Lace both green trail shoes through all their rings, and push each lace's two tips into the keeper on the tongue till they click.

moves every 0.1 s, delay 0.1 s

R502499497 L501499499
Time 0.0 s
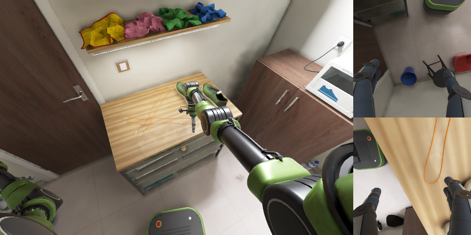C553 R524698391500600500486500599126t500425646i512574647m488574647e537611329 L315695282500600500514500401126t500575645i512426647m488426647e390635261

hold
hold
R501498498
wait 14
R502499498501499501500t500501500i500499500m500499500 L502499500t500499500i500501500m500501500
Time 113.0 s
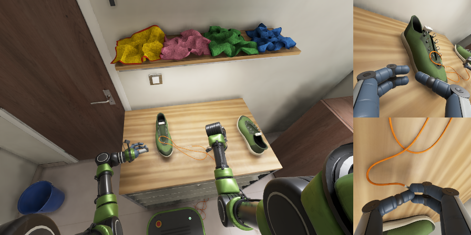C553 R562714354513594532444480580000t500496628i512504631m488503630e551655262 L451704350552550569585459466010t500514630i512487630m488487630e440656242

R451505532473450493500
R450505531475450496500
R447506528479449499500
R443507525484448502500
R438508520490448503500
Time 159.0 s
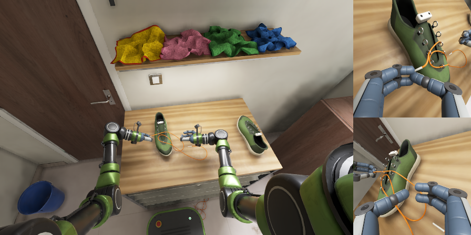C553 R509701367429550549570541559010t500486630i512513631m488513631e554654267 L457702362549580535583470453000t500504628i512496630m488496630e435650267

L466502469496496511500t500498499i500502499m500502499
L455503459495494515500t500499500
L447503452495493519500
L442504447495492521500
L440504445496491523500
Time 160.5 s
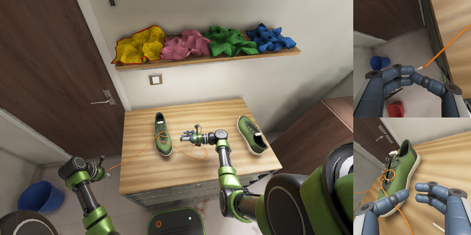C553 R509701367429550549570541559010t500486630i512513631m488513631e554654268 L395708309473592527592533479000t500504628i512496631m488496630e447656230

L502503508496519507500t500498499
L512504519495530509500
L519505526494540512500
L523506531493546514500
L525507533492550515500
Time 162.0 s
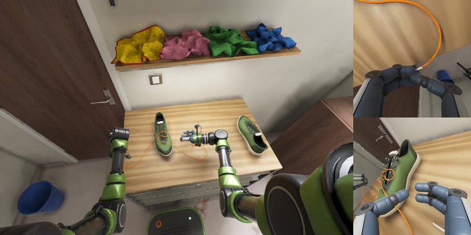C553 R509701367429550549570541559010t500486630i512513631m488513631e554654268 L414715341487597521448511415000t500504628i512496631m488496630e440653259

L534506534482551498500
L541507533487551497500
L550508533492552497500
L553509531495547497500
L551510527498540497500
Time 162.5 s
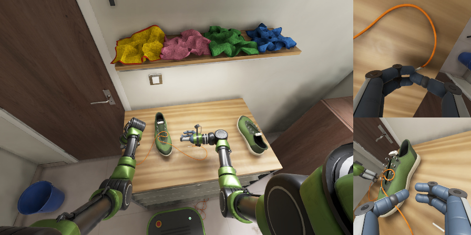C553 R509701367429550549570541559010t500486630i512513631m488513631e554654267 L429719355496600502405497470000t500504628i512496631m488496630e445647274

L542510521499529498500
L530511515500517498500
L519510509
hold
hold
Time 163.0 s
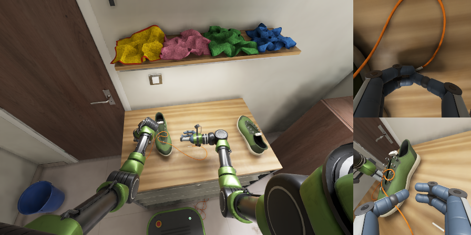C553 R509701367429550549570541559010t500486630i512513631m488513631e553654267 L445723363499600500400499509000t500504628i512496631m488496630e450644280

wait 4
L499500499
hold
hold
L499499499
hold
hold
Lt500499500i500501499m500501500
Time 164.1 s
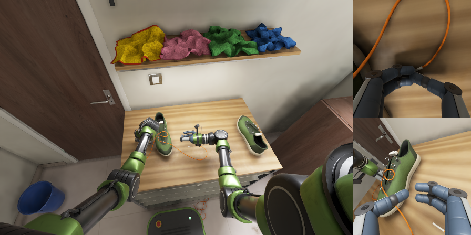C553 R509701367429550549570541559010t500486630i512513631m488513631e553654267 L446724364499600500400499509000t500504628i512496631m488496630e450644280

Lt500504500i500497499m500496500
Lt500509501i500492500m500491500
Lt500511501i500490500m500490500
hold
hold
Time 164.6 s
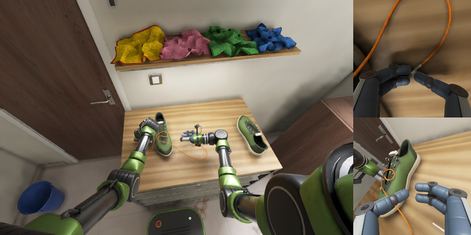C553 R509701367429550549570541559010t500486630i512513631m488513631e553654267 L446724364499600500400499509008t500513629i512488630m488488630e450644280

hold
hold
hold
hold
L500496499
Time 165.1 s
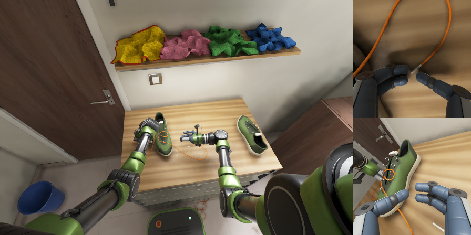C553 R509701367429550549570541559010t500486630i512513631m488513631e553654267 L446724364499600500400499509013t500516629i512485631m488486630e450644280

L500490499501500500500
L499484498501496501500
L498481497502488501500
L497480496503477501500
L496482495505466501500
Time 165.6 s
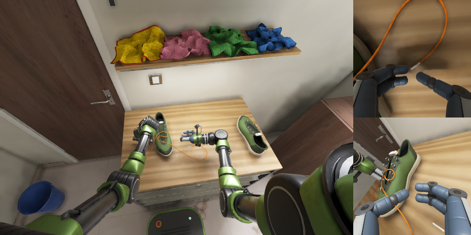C553 R509701367429550549570541559010t500486630i512513631m488513631e553654267 L446720364499600502400499502013t500516629i512485631m488486630e450644279

L495483494507456500500
L494484493510449499500
L493485492514446496500
L492487491519446492500
L492489491522447488500
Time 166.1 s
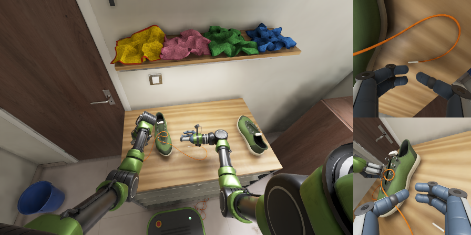C553 R509702367429550549570541559010t500486630i512513631m488513631e553654267 L444713362496599514419505442013t500516629i512485631m488486630e449644280

L492490491523448485500
L492492491521447482500
L492493491517447480500
L492494492511446478500
L492495493505446477500
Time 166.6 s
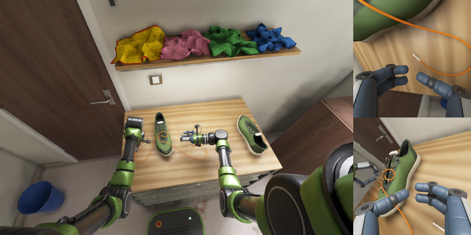C553 R509701367429550549570541559010t500486630i512513631m488513631e554654267 L441710360497592540483539409013t500516629i512485631m488486630e444650268

L492497494498446477500
L492498494492446477500
L493499495486446479500
L493500495481447480500
L493502496479447483500
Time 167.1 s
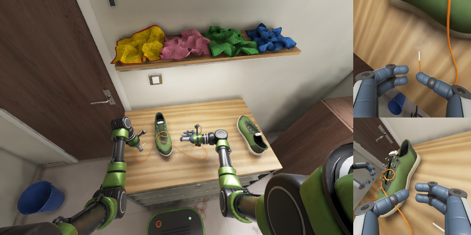C553 R509701367429550549570541559010t500486630i512513631m488513631e554654267 L438709358497595531561527425013t500516629i512485631m488486630e439650266

L493504495479447486500
L494505495482447490500
L494505494486450494500
L496505494490456497500
L496504495493465499500
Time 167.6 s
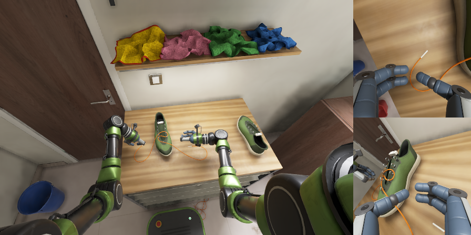C553 R509701367429550549570541559010t500486630i512513631m488513631e554654267 L435711355500600505599501483013t500516629i512485631m488486630e436648271

L498503497496476500500
hold
hold
hold
L500499499
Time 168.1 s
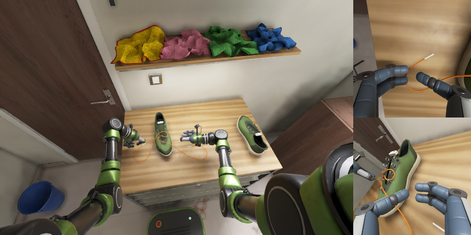C553 R509701367429550549570541559010t500486630i512513631m488513631e554654267 L435712355500600500600500510013t500516629i512485631m488486630e435649269

hold
L500500499500499500500t500497500i500503500m500502500
L504506500500493500500t500497499i500503499m500502499
L508513501500486500500t500498500i500502500m500502500
L512519501501480500500t500497498i500503499m500503499
L514522502501477500500t500501500i500500501m500499500
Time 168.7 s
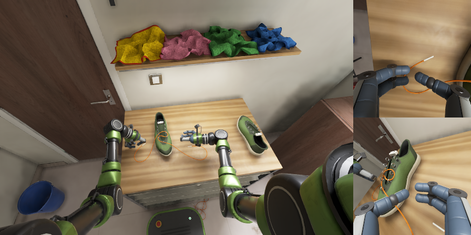C553 R509701367429550549570541559010t500486630i512513631m488513631e554654267 L436715355500600500598500519008t500513629i512488630m488487630e436650268

L512522501501481500500t500497499i500502499m500502499
L508521500500487500500t500501502i500500501m500500501
L504517500501493500500
L501515500t500501501
hold
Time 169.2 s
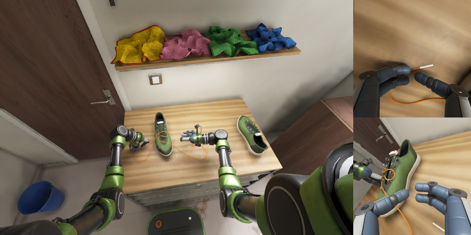C553 R509701367429550549570541559010t500486630i512513631m488513631e554654267 L440723356500600500592500539007t500513630i512488631m488488631e438651265

hold
hold
L500501498t500501501
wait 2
Lt500496501i500506500m500505500
hold
Lt500496501i500506500m500505500
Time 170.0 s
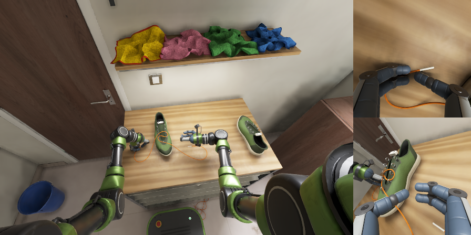C553 R509701367429550549570541559010t500486630i512513631m488513631e554654268 L440725356500600501592500540005t500512629i512489631m488489631e438651265

Lt500496501m500505500
Lt500497499i500503498m500503499
Lt500493496i500507496m500506497
Lt500489492i500510494m500509494
Lt500489492i500510494m500509494
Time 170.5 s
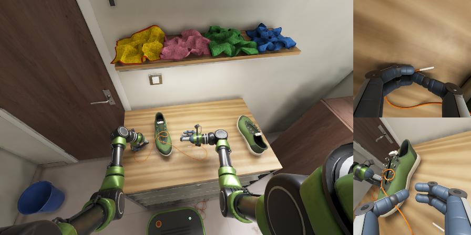C553 R509701367429550549570541559010t500486630i512513631m488513631e553654267 L440725356500600501592500540000t500505628i512496630m488496630e438651265

hold
Lm500507496
hold
hold
hold
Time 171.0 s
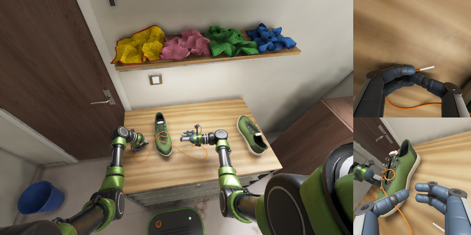C553 R509701367429550549570541559010t500486630i512513631m488513631e554654267 L440725356500600501592500540000t500503627i512497629m488498629e438651265

hold
L500495500
L500489500
L500480500501501499500
L501472499501503498500
L501457501503507497500
L502444502505510495500
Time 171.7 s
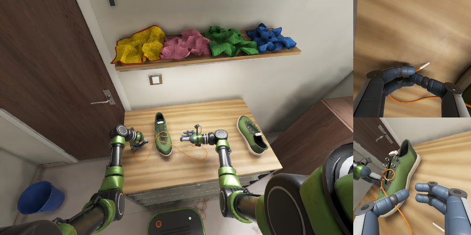C553 R509701367429550549570541559010t500486630i512513631m488513631e554654267 L440720356500600501592499539000t500504627i512497629m488498629e438651264

L503433503507513494500
L506428504509515493500
L517433510513520492500
L531443516517525491500
L546462522520529491500
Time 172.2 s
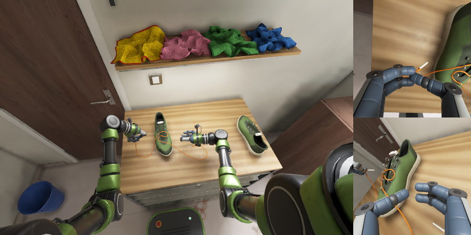C553 R509701367429550549570541559010t500486630i512513631m488513631e554654267 L442695359510599511597488521000t500504627i512497629m488498629e437651264

L555479526521529491500
L555495525518523493500
L550504522512515495500
L541507518507508497500
L532508513
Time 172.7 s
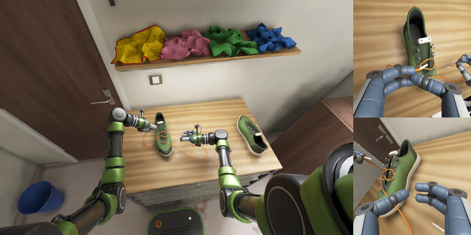C553 R509701367429550549570541559010t500486630i512513631m488513631e554654267 L462686369527592529596478482000t500504627i512497629m488498629e439649270

L520506508
L510503504
hold
L501500499
hold
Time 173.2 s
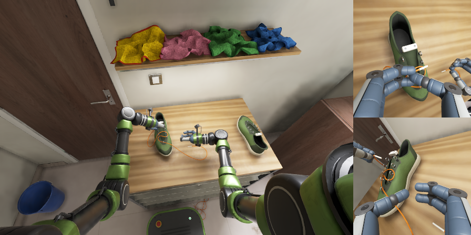C553 R509701367429550549570541559010t500486630i512513631m488513631e553654267 L471689373529591531595477478000t500504627i512497629m488498629e441648273

hold
hold
hold
hold
hold
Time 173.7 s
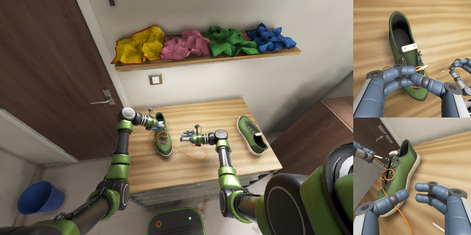C553 R509701367429550549570541559010t500486630i512513631m488513631e553654267 L471689372529591531595477479000t500504627i512497629m488498629e441648273

L499504500500500504500
L498509502499500508500
L497513503499500511500
L497515503498500511500
L499513502499500508500
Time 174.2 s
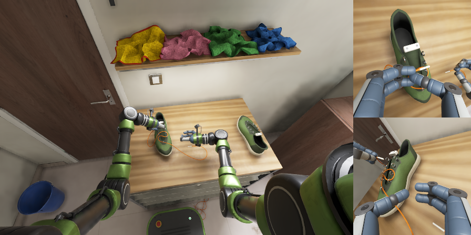C553 R509701367429550549570541559010t500486630i512513631m488513631e554654267 L471691373523593530596483479000t500503627i512497629m488498629e442647274

L501510500
L502506499
hold
hold
L500500499
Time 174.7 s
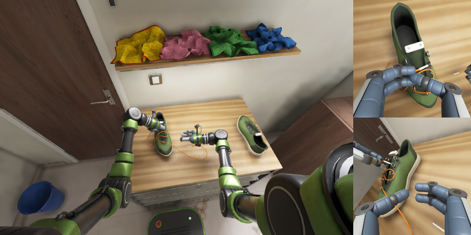C553 R509701367429550549570541559010t500486630i512513631m488513631e553654267 L471695374517594529597489479000t500503627i512497629m488498629e443647275

hold
hold
hold
hold
L502500499
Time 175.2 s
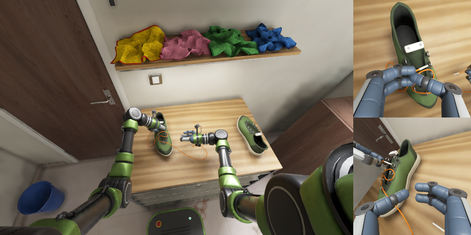C553 R509701367429550549570541559010t500486630i512513631m488513631e553654267 L471696374517594529597489479000t500503627i512497629m488498629e443647275

L504501500
L505502500
L505503500
L505503500
L505502500
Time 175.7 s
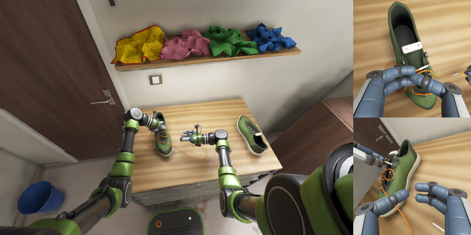C553 R509701367429550549570541559010t500486630i512513631m488513631e553654267 L472696374517594529597489479000t500503627i512497629m488498629e444647275

L504501499
hold
hold
hold
hold
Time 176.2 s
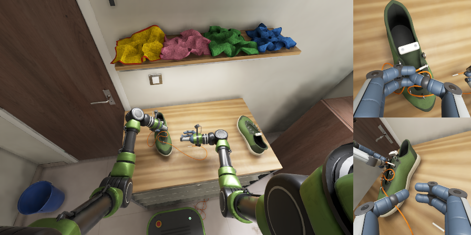C553 R509701367429550549570541559010t500486630i512513631m488513631e553654267 L473697374517594529597489479000t500503627i512497629m488498629e444647275

hold
hold
hold
hold
L501500499500500502500
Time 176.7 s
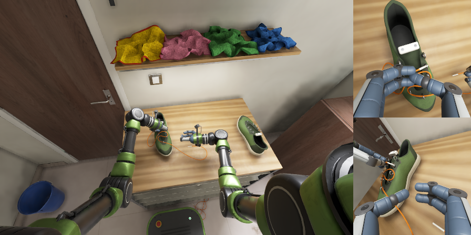C553 R509701367429550549570541559010t500486630i512513631m488513631e553654267 L473697374517594529597489479000t500503627i512497629m488498629e444647275

L503500499499500504500
L504500500499500506500
L504499500499500508500
L503499500499500509500
L503499499498500509500
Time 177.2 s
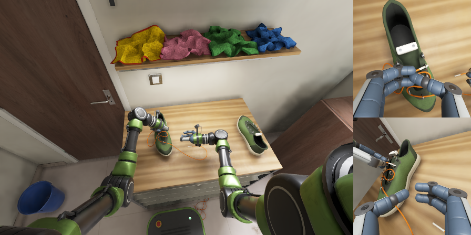C553 R509701367429550549570541559010t500486630i512513631m488513631e553654267 L474698374511595528598495479000t500503627i512497629m488498629e445646276

L503500499498500509500
L504500499498500509500
L505501500498500509500
L506501500498500509500
L507502500498500509500
